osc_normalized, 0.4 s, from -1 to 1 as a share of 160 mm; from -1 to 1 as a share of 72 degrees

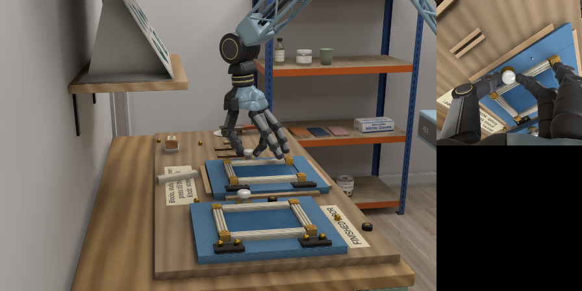R 654 -72 73, -8 5 -100, -87 48 10, 26, tips 0 -27 175, 30 95 176, 0 22 179, -30 103 174. Base. Camera 743 1292 507, 0 -95 -30, -100 1 -1

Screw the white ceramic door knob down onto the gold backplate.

[-0.001, -0.003, -0.005, 0.002, -0.002, 0.342, 0.54, 0.000, -0.038, 0.002, 0.000, 0.033, -0.019, 0.000, 0.042, 0.001, 0.000, 0.012, -0.013, 0.000, 0.000, 0.000]
